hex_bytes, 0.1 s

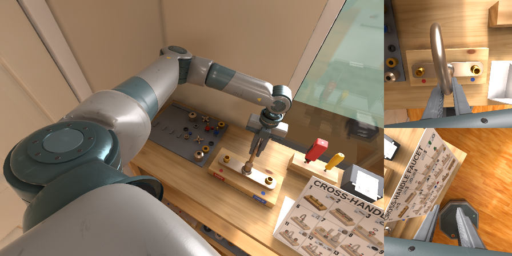R 486 409 -5, 0 100 0, -21 1 -98, 40. L 255 610 412, -4 100 -7, 90 0 -44, 18. Base. Head 47 48. Camera 815, 0 75 67, 100 0 0

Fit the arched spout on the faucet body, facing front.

800800800800800800B0E7EB7F77E87F28387E2F1D800800800800800
